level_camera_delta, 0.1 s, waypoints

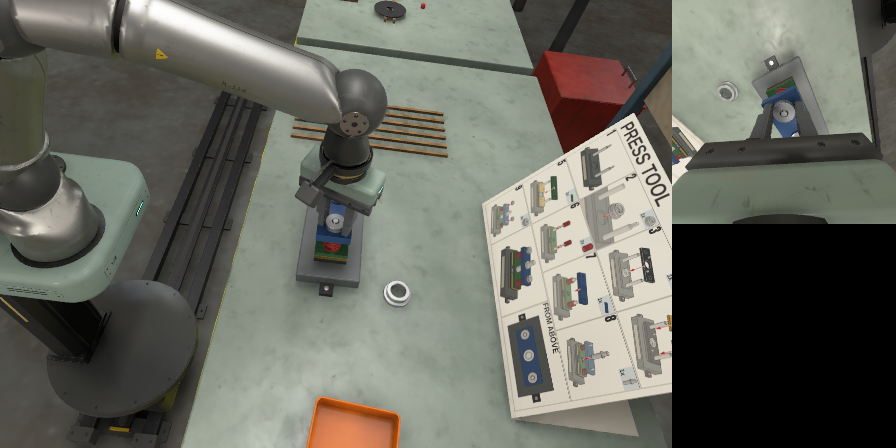R 48 524 408, 0 100 0, -89 0 45, 31. Base. Camera 649, 7 79 61, 100 -9 0

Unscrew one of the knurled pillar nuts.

R500501500500466500490 B500500500
